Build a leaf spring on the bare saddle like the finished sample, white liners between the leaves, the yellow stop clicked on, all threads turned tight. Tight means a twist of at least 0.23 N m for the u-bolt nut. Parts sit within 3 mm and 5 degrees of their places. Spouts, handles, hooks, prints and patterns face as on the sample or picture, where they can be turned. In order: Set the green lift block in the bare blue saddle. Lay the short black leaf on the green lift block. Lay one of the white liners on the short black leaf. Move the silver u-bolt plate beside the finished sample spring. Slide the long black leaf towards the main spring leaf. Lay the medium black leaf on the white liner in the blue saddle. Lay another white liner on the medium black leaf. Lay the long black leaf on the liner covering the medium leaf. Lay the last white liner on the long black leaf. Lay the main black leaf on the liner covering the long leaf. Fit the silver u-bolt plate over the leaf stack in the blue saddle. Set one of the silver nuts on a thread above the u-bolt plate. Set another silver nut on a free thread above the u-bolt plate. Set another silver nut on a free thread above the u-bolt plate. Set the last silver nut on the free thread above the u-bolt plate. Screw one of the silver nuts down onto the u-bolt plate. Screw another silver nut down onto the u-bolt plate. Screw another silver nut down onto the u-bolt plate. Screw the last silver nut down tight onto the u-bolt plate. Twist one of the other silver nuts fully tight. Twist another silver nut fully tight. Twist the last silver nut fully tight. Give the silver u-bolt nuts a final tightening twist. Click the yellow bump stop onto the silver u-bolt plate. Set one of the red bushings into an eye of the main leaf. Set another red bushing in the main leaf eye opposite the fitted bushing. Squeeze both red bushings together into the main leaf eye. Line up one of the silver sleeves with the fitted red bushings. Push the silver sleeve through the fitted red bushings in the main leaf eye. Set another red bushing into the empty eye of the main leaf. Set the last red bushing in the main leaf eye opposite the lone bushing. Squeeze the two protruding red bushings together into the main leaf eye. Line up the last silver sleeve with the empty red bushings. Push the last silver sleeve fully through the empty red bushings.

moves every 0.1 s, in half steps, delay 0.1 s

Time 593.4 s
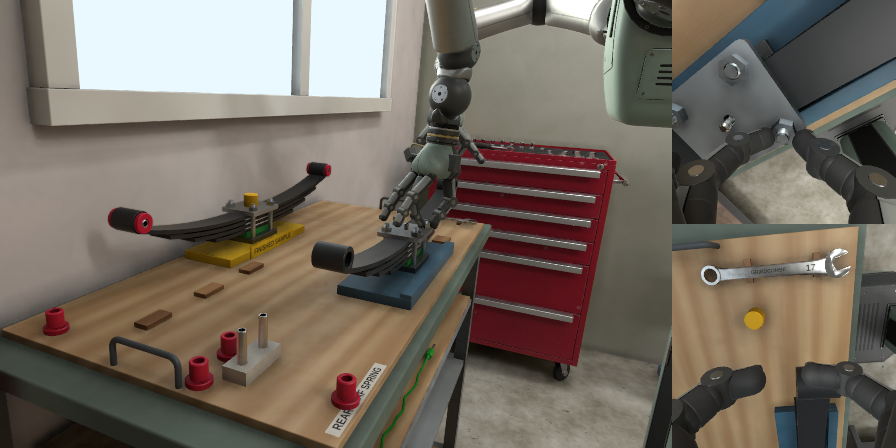C515 R566536570500600500591500458023t500479628i523598633m500520631r477602629e628437598 L545555484492600495596509526014t500515644i523413640m500485647r477414641e526427444

L501500502492596497500t500506501i500487491m500496500r500488492
L502500499495580498500i500489491m500496500r500488491
L503500497497548499500t500505500i500493494m500496500
Lm500496501
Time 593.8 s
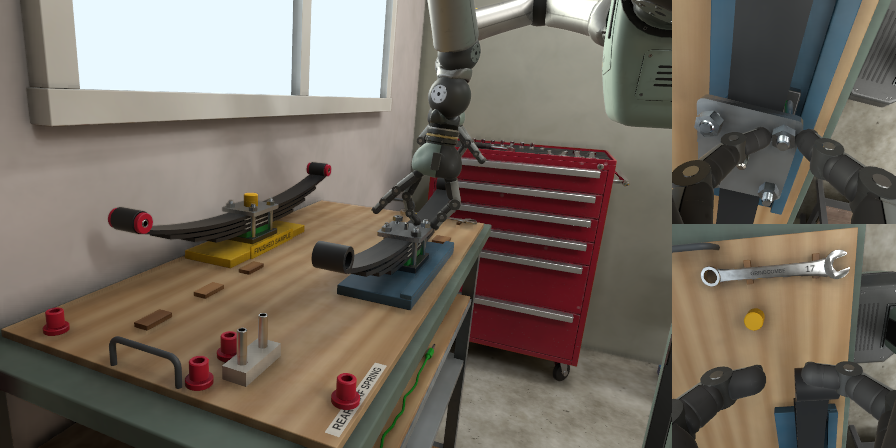C515 R567536571500600500591500458023t500479628i523598633m500520631r477602629e629437598 L545555485491600496593507463021t500520645i523401632m500482646r477400632e528424447

Lt500501500
Lr500499499
hold
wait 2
L501500497503466501500
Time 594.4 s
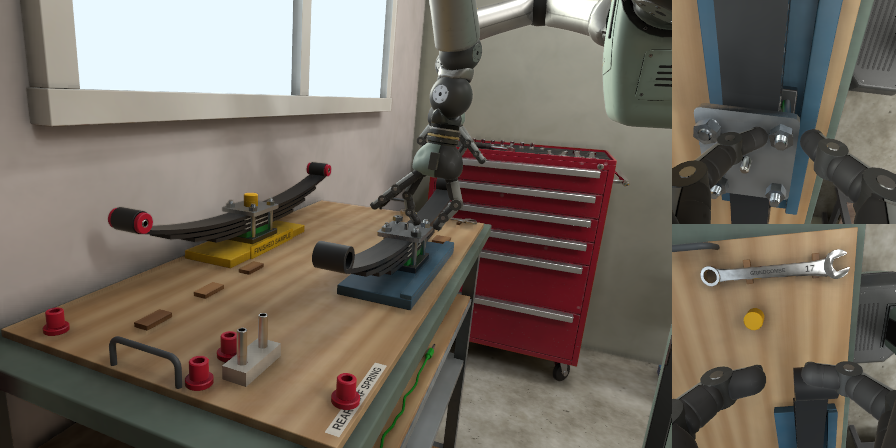C515 R567536570500600500591500458023t500479628i523598633m500520631r477602629e629437598 L545555485491600496591507460024t500522645i523398629m500480646r477397629e528424447

L501500497507430501500
L498500496508410503500
L498500496509400505500
L501500497511396504500e486520489
